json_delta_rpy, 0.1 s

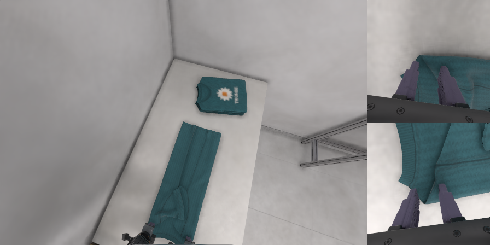R -87 -18 31, 8 -3 -100, 95 -31 9, 34. L -21 179 32, 8 -3 -100, 95 -31 8, 34. Base. Head 0 69. Camera 216 0 1005, 36 0 -93, 0 -100 0

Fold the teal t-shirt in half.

{"right": {"position": {"x": 0.1, "y": 0.3, "z": -3.9}}, "left": {"position": {"x": 0.0, "y": 0.1, "z": -3.8}}}
